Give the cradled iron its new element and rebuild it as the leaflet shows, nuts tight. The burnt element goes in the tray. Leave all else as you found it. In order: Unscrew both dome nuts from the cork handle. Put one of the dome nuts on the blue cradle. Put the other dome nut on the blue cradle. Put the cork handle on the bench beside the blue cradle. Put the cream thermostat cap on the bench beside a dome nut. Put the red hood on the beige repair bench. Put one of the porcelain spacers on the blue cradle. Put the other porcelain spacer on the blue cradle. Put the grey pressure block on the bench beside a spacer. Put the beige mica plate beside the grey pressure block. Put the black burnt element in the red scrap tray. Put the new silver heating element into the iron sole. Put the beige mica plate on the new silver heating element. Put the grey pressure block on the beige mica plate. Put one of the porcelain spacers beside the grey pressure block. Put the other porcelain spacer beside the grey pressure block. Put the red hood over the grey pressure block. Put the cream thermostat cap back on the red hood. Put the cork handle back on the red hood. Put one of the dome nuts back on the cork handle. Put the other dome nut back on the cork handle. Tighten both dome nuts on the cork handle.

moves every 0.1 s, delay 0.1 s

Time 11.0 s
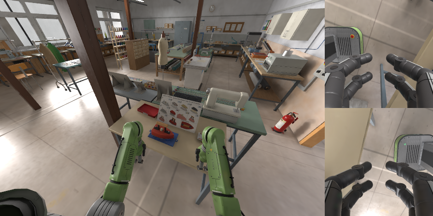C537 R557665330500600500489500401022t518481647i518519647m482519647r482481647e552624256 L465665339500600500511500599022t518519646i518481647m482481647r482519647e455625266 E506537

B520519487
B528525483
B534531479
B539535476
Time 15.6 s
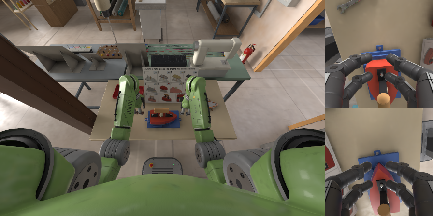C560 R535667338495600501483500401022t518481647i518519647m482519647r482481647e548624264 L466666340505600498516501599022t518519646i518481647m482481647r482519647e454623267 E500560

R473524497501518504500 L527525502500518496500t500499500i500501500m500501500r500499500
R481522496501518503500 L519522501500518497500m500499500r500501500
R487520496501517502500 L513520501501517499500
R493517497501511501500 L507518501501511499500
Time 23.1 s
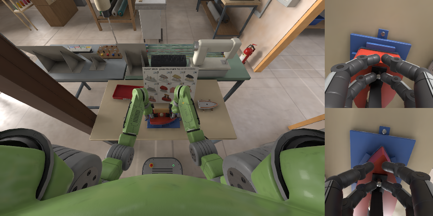C560 R520684341489599497528500404011t518486645i518513645m482512645r482489645e545631269 L478684338512599503473500596004t518512644i518492643m482489645r482511645e455634262 E500560

R497501505500454500500t500504499i500493498m500491497r500508497 L505503493499454501500t500495498i500507497m500509496r500491496
R497501503501469500500t500504499 L504502495500469500500t500503502i500494502m500495502r500505502
R499501501501485500500t500501500i500499500m500495498r500505498 L502502497500484500500t500505503i500491503m500494502r500506502
R500500500t500496502i500506503m500500501r500499501 L501501498i500492503m500494502r500507502
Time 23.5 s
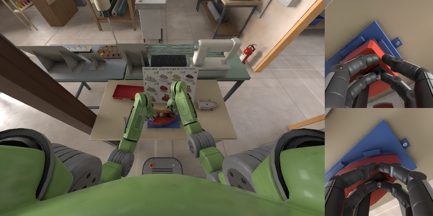C560 R519685343493599490582500442000t518491644i518506643m482511645r482489645e542627275 L480684336507599510419500558005t518512644i518491644m482489645r482511645e454638257 E500560

R500498500t500493503i500510504m500504502r500496502 L500499499m500494502r500507502
R501497499500504499500t500493502m500505501r500495501 L499498500499504500500t500499500m500494502
R503497496500525499500t500496501m500504501r500496501 L497497502499525500500t500499500m500495502r500505502
R505497493501547500500t500499500 L495497505500548500500r500499500
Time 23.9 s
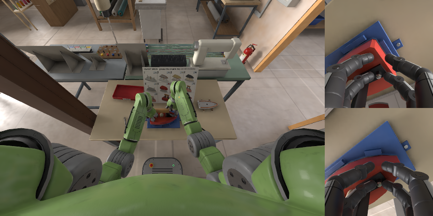C560 R519684343494599490582500443012t518485646i518513646m482514646r482486646e542626275 L480684335507599509417500556017t518517647i518484647m482484647r482517647e454638257 E500560

R506498490501558500500 L495498507501558500500i500501500m500500501
R504499489500560500500 L496499508501560500500m500503499r500497499
R502500489499560500500e504510480 L499499509500561500500e503484521
R499500489499561500500 L501499509500561500500e504483522
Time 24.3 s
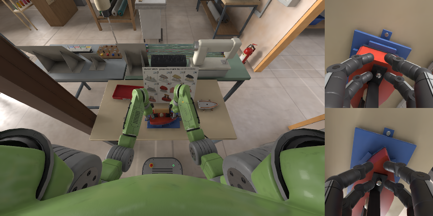C560 R521683340489599499519501402015t518484646i518515647m482516647r482484647e545632267 L478684338511599502480500598016t518516646i518484647m482482648r482517647e455634262 E500560

R496500490500561500500 L503499509501560500500e505484521
R495501491500558500500 L504500508501558500500
R496501493500546500500 L505500505501546500500
R497502495500531500500 L504501502501532500500
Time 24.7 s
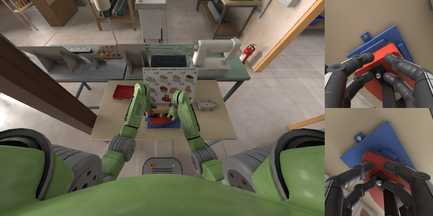C560 R520684336492599508436501423015t518484646i518515647m482516647r482484647e546637259 L479685342509599492564500577015t518516646i518485646m482484647r482516647e457628272 E500560

R498501497500517500500 L502501501501517500500
hold
Rm500499500 L500500499500500500500
hold
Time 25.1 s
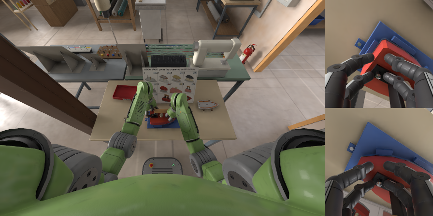C560 R519685335494599510416501445015t518484646i518515647m482516647r482484647e546638257 L480685343506599491584500555015t518516646i518485646m482484647r482516647e458626274 E500560

Rt500502501i500497500m500497500r500503500 Lt500498500i500503500m500503500r500497500
Rt500504501i500495500m500494500r500505500 Lt500495500i500505500m500505500r500495500
Rt500505500i500494500r500505500 Lm500506500r500495500
Rt500506500i500494500m500494500r500506500 Lt500495500i500505500m500506500r500495500
Rt500506500i500494500m500498500r500503500 Lt500495500i500505500m500506500r500497500
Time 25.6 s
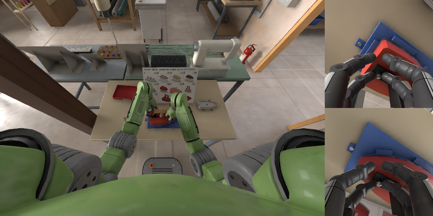C560 R519685335494599510416501445007t518488647i518511647m482512647r482488647e546638258 L480685343506599490583500555007t518512646i518488647m482487647r482513647e458626274 E500560

Rt500505500i500494500m500499499r500501499 Lt500495500i500505500m500501499r500500499
Rt500503498i500495498m500492497r500507497 Lt500495500i500505500r500500499
Rt500512493i500481489m500477489r500522489 Lt500497498i500506497m500509496r500491496
R500500500500496500500t500516490i500476485m500472485r500527486 L500500498500496500500t500488493i500520489m500524489r500477490
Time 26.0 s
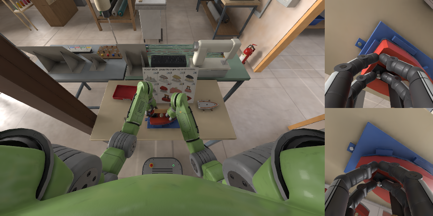C560 R519685336494599510416501445000t518493647i518506647m482512647r482489647e546638258 L480685343506599490583500555000t518507647i518493647m482488647r482513647e458626274 E500560

R503500502500475500500t500509496i500487493m500482492r500517493 L497500495500475500500t500493496i500512493m500517494r500484494
R505501505500453500500t500501500i500498499m500493498r500506498 L495500493500453500500t500499499i500502498m500507498r500494498
R505502508500442500500t500500499i500499499m500494498 L495501491500442500500t500500499i500501499
R504502509500439500500t500500499i500499499r500506498 L496501489500440500500r500494498
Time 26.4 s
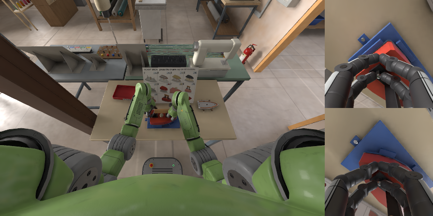C560 R520685337491599507440500420000t518493646i518505646m482510647r482490647e546637259 L479685342509599493559500580000t518506646i518494646m482489647r482511646e457629271 E500560

R501501509500439500500 L499501489500440500500
R499501509500440500500 L501501489500439500500
R497501509500439500500i500498499 L503501490499439500500
R495500508500441500500 L505501491499442500500t500498500i500503499
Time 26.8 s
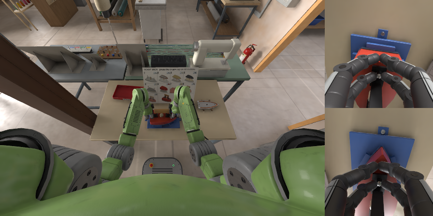C560 R520685341489599497525500403000t518492646i518506646m482511647r482489647e545632268 L478685338511599503475500597000t518507645i518494646m482489647r482512647e455635262 E500560

R495500506501453500500 L505501493500453500500
R496501503501467500500 L504501495500467500500
R498501501501482500500t500499500i500501500m500495498r500504499 L502500497499482500500t500501500i500500499m500504499r500496499
R499500500t500496501i500505501m500501499r500499500 Lt500505500i500495500m500499499r500500499
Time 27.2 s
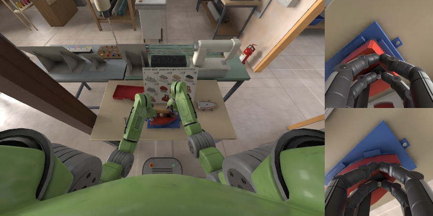C560 R519685343493599491581500442000t518492646i518506646m482511647r482489647e542628275 L480685335507599510419500558000t518507646i518494646m482489647r482512647e454638257 E500560

R500500499500500499500t500493501i500509501m500504500r500496500 L500500500500500501500t500508501i500491501m500496500r500503500
R501500498500505499500m500504500r500495500 L499500500500505501500m500495500r500504500
R503499496500525500500r500495499 L497498502500525500500r500504500
R505498493500548500500r500497500 L495498505500547500500m500496500
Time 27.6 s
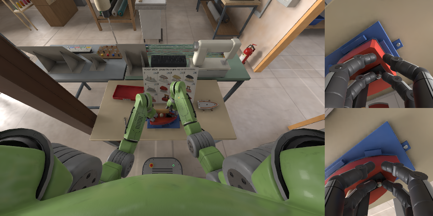C560 R519685343494599491583500444011t518486647i518513647m482514647r482486647e542627274 L480685335506599509417500556011t518514647i518487646m482487647r482514647e454638257 E500560

R505498490500558500500i500501500r500499500 L495498507500558500500
R504499489500560500500 L496498509500561500500m500500499r500499500
R502499489500561500500r500501500 L499499509500561500500m500501500r500499500
R499500490500561500500 L501499509501561500500
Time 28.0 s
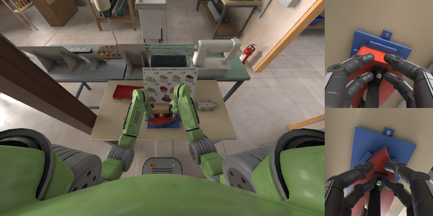C560 R520684340489599498519500402014t518485647i518515647m482516647r482484647e545633267 L478685338511599501481501598014t518515647i518485647m482483646r482516647e455634263 E500560

R497500490500560500500 L503499509501561500500
R495500491500558500500 L504499508500558500500
R495501493499546500500 L504501505500546500500
R496502495499532500500 L504502502501532499500
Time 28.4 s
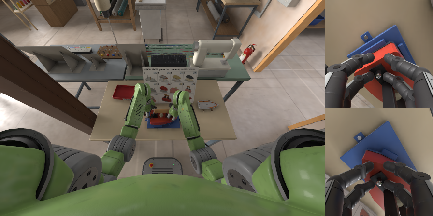C560 R520684336492599508436501423014t518485647i518515647m482516647r482485647e546638259 L479685342508599492564501577014t518515647i518485647m482484647r482515646e457629272 E500560

R498501497500516500500 L502501500501516499500
R499500498500505500500 L501500499500505500500
L500500499
R500500500
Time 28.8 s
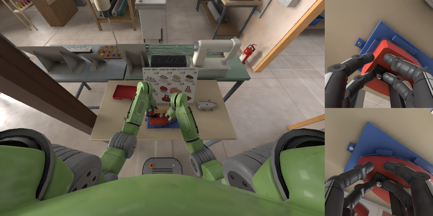C560 R519685335494599510417500445014t518485647i518515647m482515647r482485647e546639258 L480685343506599490584500555014t518515647i518485647m482484647r482515646e458627274 E500560

Rt500503500i500497500m500497500r500503500 Lt500496499i500503500m500503500r500498500
Rt500505500i500495500m500495500r500505500 Lt500494499i500505500m500505500r500496500
Rt500505500i500495500r500505500 Lt500494500i500505500m500505500
Rt500505500i500495500m500494500r500505500 Lt500496500i500505500m500506500r500495500
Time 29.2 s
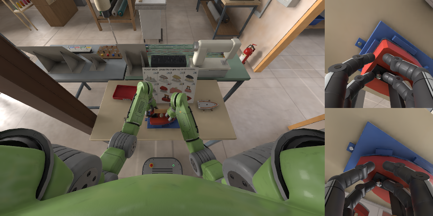C560 R519685336494599509417500445009t518487647i518513647m482514647r482487647e546639258 L480685343506599490583500555009t518512646i518487647m482486647r482514647e458627274 E500560

Rt500505500i500495500m500494500r500500499 Lt500496500i500505500m500505500r500499500
Rt500505500i500495500m500498499r500500499 Lt500495500i500505500m500501500
R501501500500496500500t500503499i500495498m500493497r500507498 L500501499500496500500t500499500i500502499m500503499r500497499
R503501503500476500500t500512493i500482490m500479489r500523490e500501501 L497501497501475500500t500493496i500512494m500515493r500485494e497503492
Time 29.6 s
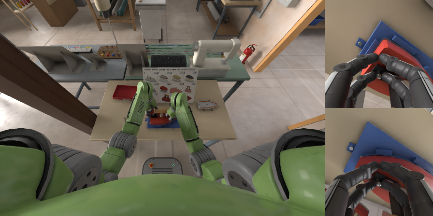C560 R519685336494599509417500445000t518493647i518508647m482511648r482487647e546639258 L480685343506599490583500555000t518507647i518492647m482489647r482513647e458627274 E500560

R506500506500453500500t500515490i500476485m500473485r500528486 L495501493501453500500t500482489i500527483m500530483r500470484
R506500507500442500500t500508495i500487493m500483492r500517492 L495501490500442500500t500479486i500531479m500535478r500466479
R504500509500440500500t500500499i500498499m500494498r500506498 L497500490500439500500t500486492i500521487m500526486r500475487
R501500509500440500500t500499500i500499499r500505498 L499500489500439500500t500494496i500511494m500516493r500485493
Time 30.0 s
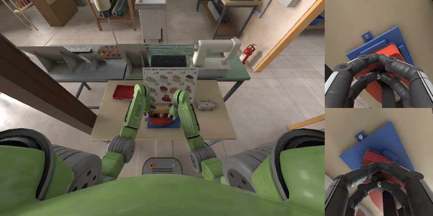C560 R520685338489599504460500408000t518495645i518505645m482510646r482490646e546638262 L478685341510599495540500591000t518504645i518495645m482491646r482510646e456630268 E500560

R499500509501440500500i500499499 L501500489500440500500t500502500i500501499m500506498r500495498
R498500509501440500500 L503500490499440500500t500502500i500499500m500505499r500495499
R496500508501442500500 L505500491499442500500m500505498
R495500506501453500500 L505501493500453500500m500506498r500494498
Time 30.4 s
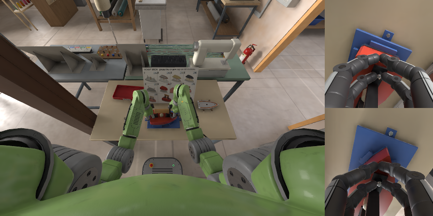C560 R520685342490599494546500411000t518493646i518506645m482511647r482489647e544632271 L479685337510599505454500589000t518507645i518493645m482490647r482512647e454636260 E500560

R496500503501467500500r500506498 L504501496500467500500t500495497i500508496m500514494r500487494
R498500501501483500500t500499500i500501500m500496499r500504499 L502501498499483500500t500498499i500504498m500509496r500491496
Rt500495501i500506501m500501500r500499500 Lt500505501i500495501m500501499r500499499
R500500500500500500500t500492501i500508501m500504500r500496500 L500500499t500510502i500489502m500495500r500504500
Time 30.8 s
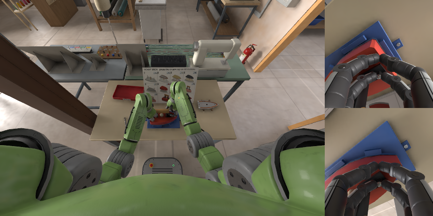C560 R519685343494599491584500445000t518492646i518507645m482511647r482489647e542629275 L480685335506599510416500555000t518507645i518494645m482490647r482511646e454638257 E500560

R501499499500505500500i500507501m500504500r500496500 L499499500500505500500m500495500r500504500
R503498496500526500500m500504500r500496500 L497498502500526500500m500495500r500504500
R505498493500548500500i500502500 L495498505500548500500
R505499490500558500500m500501500r500499500 L495498507500558500500m500499500r500501500
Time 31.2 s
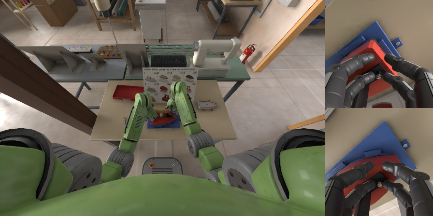C560 R519685343492599491575500433014t518485647i518514646m482515647r482485647e543630274 L480685336508599508425500567016t518516647i518484646m482485646r482515646e454637257 E500560

R504499489500560500500 L496499508501560500500
R502499489500560500500 L499499509501561500500t500499500i500501500
R500500490500560500500 L500499509500560500500
R497500490499561500500 L502499510500560500500
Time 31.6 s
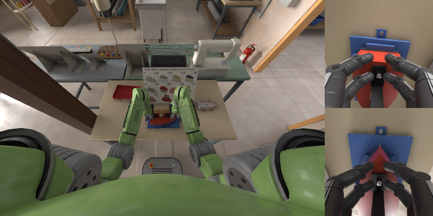C560 R521684339488599501497501400015t518484647i518515646m482516647r482484647e545636265 L478685339511599499503500600017t518516647i518483647m482484646r482516646e455633265 E500560

R495500491499558500500 L505500508501558500500
R495501493499546500500 L505500505501547500500
R496502495500532500500 L504501502500532500500
R498501497500516500500 L502501501500516500500
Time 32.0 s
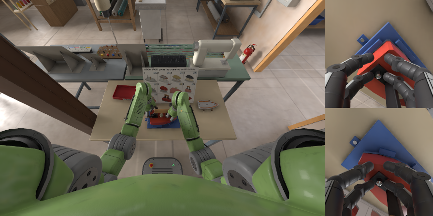C560 R519685336493599509425500433015t518484647i518515646m482516647r482484647e546640259 L479685342507599491575500566015t518516647i518484647m482484646r482516646e457628273 E500560

R499500498500505500500
R500500499
Lr500500501
Lm500501500
hold
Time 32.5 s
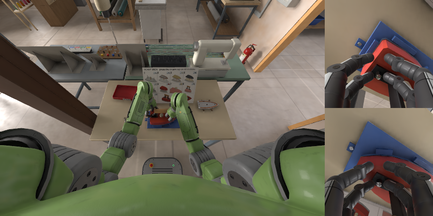C560 R519685336494599510417500445015t518484647i518515646m482516647r482484647e546640258 L480685343506599490583500555015t518516647i518484647m482484646r482516646e458627274 E500560

Rt500505500i500496500m500495500r500505500 Lt500495500i500505500m500504500r500496500
Lm500504500r500495500
Rt500505500i500496500m500495500r500505500 Lt500495500i500505500m500504500
Rt500505500i500495500m500494500r500505500 Lt500495500i500505500m500505500r500495500
Rt500505500m500499500r500501500 Lt500495500i500505500m500499500r500499500
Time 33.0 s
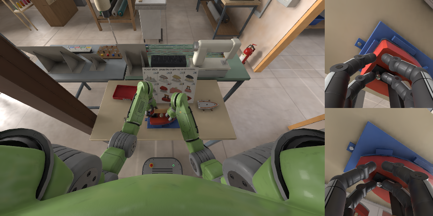C560 R519685336494599510417500445006t518489647i518512646m482513647r482487647e546640258 L480685343506599490583500555006t518511647i518489647m482487647r482512647e458627274 E500560

Rt500505500i500495500r500500499 Lt500495500i500505500m500499500r500500499
Ri500495500r500500499 Lt500499499i500501499m500503499r500497499
Rt500503498i500495498m500492497r500508497 Lt500492495i500512493m500515494r500486494
R501500501500487500500t500513492i500481489m500477489r500523489 L498500497501487500500t500482489i500527483m500530484r500470484
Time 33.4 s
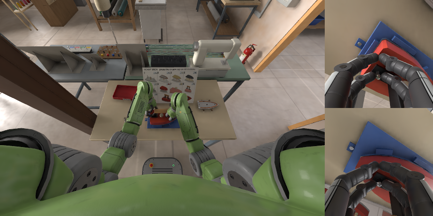C560 R519685336494599510417500445000t518494647i518508647m482512647r482487647e546640258 L480685343506599490583500555000t518506647i518492647m482487646r482512646e458627274 E500560

R504500504500464500500t500508496i500488494m500484494r500516494 L496500494501463500500t500479487i500531480m500534480r500466480
R505500506500446500500t500502499i500498498m500494498r500506498 L495500491500446500500t500486492i500522488m500525487r500475487
R505500508500440500500t500501499i500498499 L495500489500440500500t500493496i500511494m500515493r500485493
R503500509500439500500i500498499 L497500489500439500500t500501500i500501500m500505499r500495499
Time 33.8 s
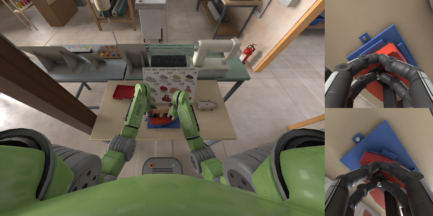C560 R520685337490599506450500414000t518495646i518507646m482511647r482489647e546639261 L479685341510599494550500586000t518505645i518495645m482490646r482510646e456630270 E500560

R501500509501440500500r500507498 L500500489500440500500t500501500i500499500m500504499r500495499
R498500509501440500500 L502500489499440500500t500501500
R496500509501440500500 L504501490499440500500i500501499
R495500507501447500500 L505501492500447500500t500494497i500509496m500513495r500487494
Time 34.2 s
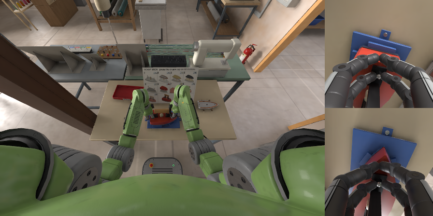C560 R520685341489599496536500407000t518494646i518507646m482511647r482489647e544634270 L478685338511599504464500593000t518507645i518493645m482489647r482511647e455636261 E500560

R496500504501459500500 L505501494500460500500t500482490i500526485m500530483r500470483
R497500502501475500500t500501500i500498499m500494498r500505498 L503500496499476500500t500485491i500522487m500527485r500473485
Rt500496500i500502500m500498499r500502499 L502500498499490500500t500496497i500508495m500514493r500485493
Rt500492501i500507501m500503500r500497500 Lt500509501i500492501m500500499r500500499
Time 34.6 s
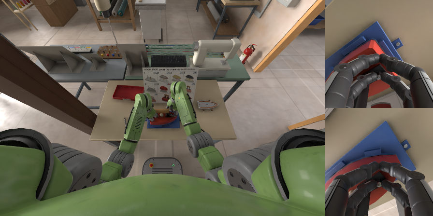C560 R519685343493599490583500444000t518494646i518507646m482511647r482489647e542630275 L480685335507599509417500556000t518505644i518495644m482490646r482510646e454639257 E500560

R500499499t500491501i500508501m500504500r500496500 L500499499t500513502i500486503m500494501r500505501
R502499497500514500500m500504500r500495500 L498499501500514500500t500511502m500494501r500505501
R504498495500538500500 L495498504500538500500t500505501i500492502m500495501r500505501
R506498492500555500500m500501500r500498500 L494498507500554500500i500498500
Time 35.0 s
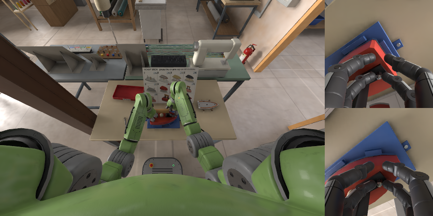C560 R519685343493599491580500440013t518485647i518514647m482515647r482486647e542630274 L480685335507599509420500560016t518517646i518485646m482486646r482513646e454638257 E500560

R505499490500560499500 L496498508500560500500t500499500m500499500r500502500
R503499489500560499500r500501500 L498499508501560500500i500501500r500499500
R500499489500560500500 L500499509501560500500t500499500m500501499
R498500489500560501500 L502499509500561500500t500499500m500501500
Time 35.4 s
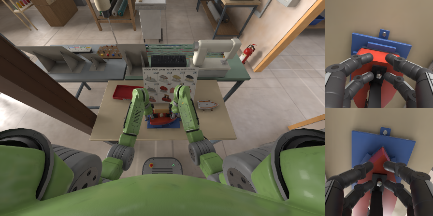C560 R521684340489599500508501400015t518484647i518515647m482516647r482484647e545636266 L478685339511599501492500600019t518517646i518483647m482484647r482517647e455634264 E500560

R496500490499561500500 L504499509500561500500i500501500
R495501492499553500500 L505500507501553500500
R496502495500540500500 L504501504501539500500t500499501i500501500
R497502496500524500500 L502501501500524500500
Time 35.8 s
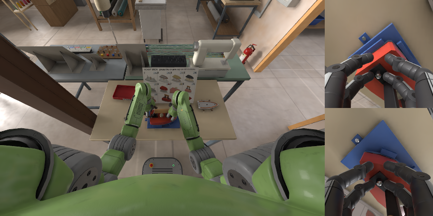C560 R519684336492599508430500428015t518484647i518516647m482516647r482485647e546640259 L479685342508599492570500572017t518517646i518484647m482484647r482515647e457629272 E500560

R498500497500510500500 L501501499t500499500
hold
R500500500 Lr500501500
hold
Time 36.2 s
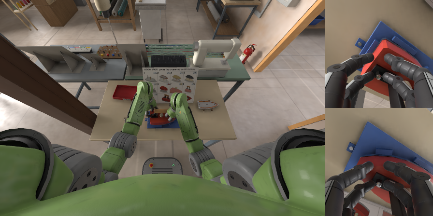C560 R519685335494599510416500445015t518484647i518516647m482515646r482485647e546641258 L480685343506599490583500555015t518515647i518484647m482485647r482515647e458627274 E500560

Rt500506500i500494500m500495500r500505500 Lt500495500i500505500m500505500r500495500
R500500499 Lr500495500
Rt500506500i500494500m500495500r500505500 Lt500495500i500505500m500506500
Rt500506500i500494500m500494500r500501500 Lt500495500i500506500m500506499r500499500
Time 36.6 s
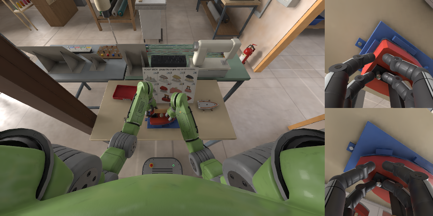C560 R519685336494599510417500445007t518488647i518512647m482513647r482487647e546641259 L480685343506599490583500555008t518512646i518487647m482486647r482513647e458627274 E500560

Rt500506500i500494500m500499500 Lt500495500i500505500m500506500
Rt500504498i500494497m500493497r500508497 L500501499t500495500i500506499m500501499
R502501501500487500500t500513492i500480488m500479489r500523489 L499501497501487500500t500497498i500506497m500507497r500493497
R505501504500463500500t500516489i500475484m500473485r500529485 L496501494501463500500t500488493i500519489m500521489r500478489
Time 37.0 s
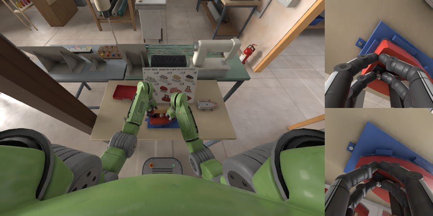C560 R519685336494599510417500445000t518494647i518507647m482511647r482487647e546641259 L480685343506599490583501555000t518506647i518492647m482489647r482513647e458627275 E500560

R506500507500446500500t500509495i500486492m500483492r500518492 L495501492500446500500t500493496i500512494m500515494r500486494
R504499508500440500500t500501499i500497498m500494498r500506498e499495510 L495500490500440500500t500500499i500502499m500505499r500495499e494511480
R502499509500440500500t500499500i500500499m500496499r500504499 L497500489500439500500m500505499r500495499
R500500510500440500500 L500500489500439500500m500505498
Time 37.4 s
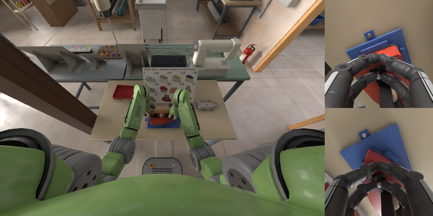C560 R520685338489599504470500405000t518494645i518505645m482511646r482489646e546639263 L478685340511599496530500595000t518506646i518494646m482490646r482512646e456632268 E500560

R498500509500439500500m500495498 L502501489500439500500
R496500508501439500500 L504501490500439500500
R495500507501447500500t500512494i500482491m500478489r500522489 L505501492500446500500
R496500504501460500500t500524485i500467478m500463476r500537476e495485511 L504501494500460500500t500498500i500503499e500505495
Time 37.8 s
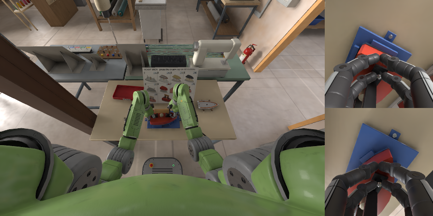C560 R520685342490599493556500417000t518493646i518507645m482512647r482489647e543633272 L479685337509599507444500583000t518507645i518494646m482489647r482512647e454637259 E500560

R497500502501476500500t500520487i500472481m500466479r500533479e498491504 L503500496499475500500t500499500i500502499m500505498r500495498e500502497
R499499500501490500500t500507494i500488492m500481490r500519490 Lt500503500i500497500m500501499r500499499
Rt500493501i500507501m500499499r500501499 Lt500507501i500492501m500497500r500503500
R500498499500501500500t500488502i500514503m500505501r500494501 Lt500508501i500491501m500495500r500504500
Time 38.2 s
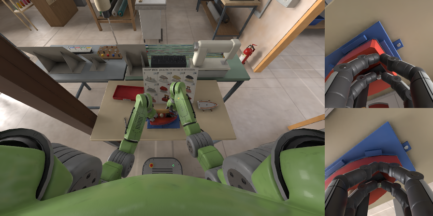C560 R519686343494599490584500446000t518494644i518504644m482510646r482490646e542630275 L480686335506599509416500554000t518508646i518493646m482489646r482512646e454639257 E500560

R502498498500514500500m500506501r500494501 L498499501500514500500
R505498495500538500500r500494500 L495498504500538500500t500502500m500496500r500503500
R506498492500554500500i500503501r500497500 L494498507501554500500
R504498490500559500500t500500501m500501500r500499500 L496498508501559500500m500499500
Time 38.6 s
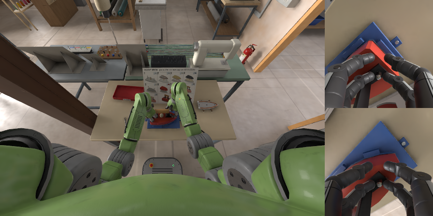C560 R520685343492599492568500426018t518483646i518517646m482516647r482484647e543632273 L479686336508599507432500574015t518516647i518485647m482485646r482515646e455638258 E500560

R503500489500560500500t500501500i500499500m500499500r500501500 L498498508500560500500m500501500
R501500489500561500500 L500499509500561500500
R498500490500561500500t500501500 L502499509500561500500r500499500
R496500490499561500500t500501500 L504499509501560500500
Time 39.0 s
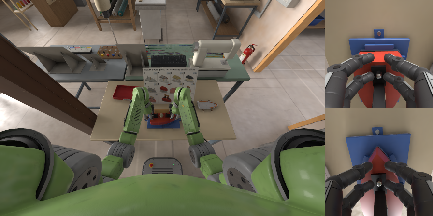C560 R521685339489599502486501401018t518483646i518517647m482516647r482484646e545638264 L478685339511599498514501599015t518515647i518484647m482484646r482516646e455634266 E500560

R495501491499553500500 L505500507501553500500
R495502494500539500500t500501500i500499500 L504501504500539500500
R496501497500523500500 L503501501500524500500
R499500498500510500500 L501500500
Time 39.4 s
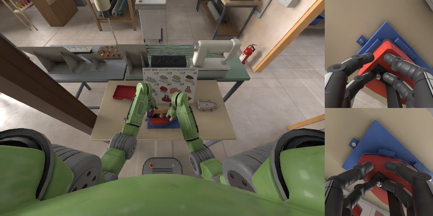C560 R519686336493599509422500438016t518484646i518517647m482515647r482484646e546641258 L480686342507599491578501562015t518515647i518484647m482485646r482515646e458629273 E500560

L500500499
hold
Lr500501501
Rt500505500i500495500m500495500r500504500 Lt500495500i500505500m500504501r500496501
Lm500504500
